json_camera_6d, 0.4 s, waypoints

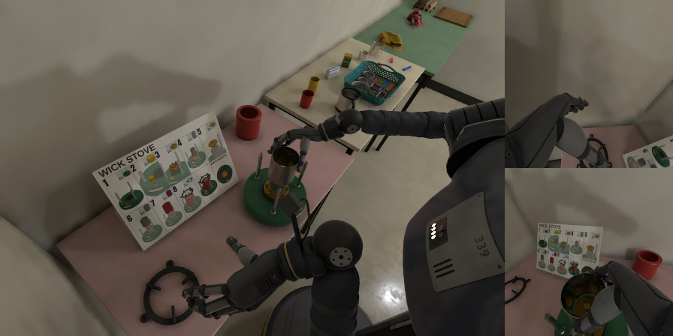R 104 -29 850, -49 84 24, -76 -54 35, 91, tips 15 -10 124, 21 101 126, 4 93 125, -13 94 121, -27 94 108. L -72 177 478, -70 4 71, 54 -62 57, 96, tips 15 12 123, 21 -106 124, 4 -106 125, -13 -107 122, -28 -104 102. Camera 1621, 10 -63 -77
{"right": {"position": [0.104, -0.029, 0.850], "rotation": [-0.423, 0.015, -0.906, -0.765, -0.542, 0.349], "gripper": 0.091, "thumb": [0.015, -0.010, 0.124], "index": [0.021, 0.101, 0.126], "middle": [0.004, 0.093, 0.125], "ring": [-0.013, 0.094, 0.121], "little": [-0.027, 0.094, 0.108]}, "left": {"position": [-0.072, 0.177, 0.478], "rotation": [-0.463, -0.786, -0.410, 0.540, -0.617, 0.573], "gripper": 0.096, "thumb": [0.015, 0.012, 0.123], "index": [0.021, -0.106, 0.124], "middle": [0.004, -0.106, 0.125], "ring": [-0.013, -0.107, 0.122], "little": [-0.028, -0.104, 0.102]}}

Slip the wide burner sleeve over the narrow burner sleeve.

{"right": {"position": [0.100, 0.000, 0.887], "rotation": [-0.423, 0.015, -0.906, -0.764, -0.544, 0.348], "gripper": 0.076, "thumb": [0.015, 0.005, 0.127], "index": [0.021, 0.096, 0.127], "middle": [0.004, 0.089, 0.125], "ring": [-0.013, 0.095, 0.121], "little": [-0.027, 0.095, 0.107]}, "left": {"position": [-0.072, 0.177, 0.478], "rotation": [-0.466, -0.782, -0.414, 0.532, -0.621, 0.575], "gripper": 0.096, "thumb": [0.015, 0.012, 0.123], "index": [0.021, -0.106, 0.124], "middle": [0.004, -0.106, 0.125], "ring": [-0.013, -0.107, 0.122], "little": [-0.028, -0.104, 0.102]}}
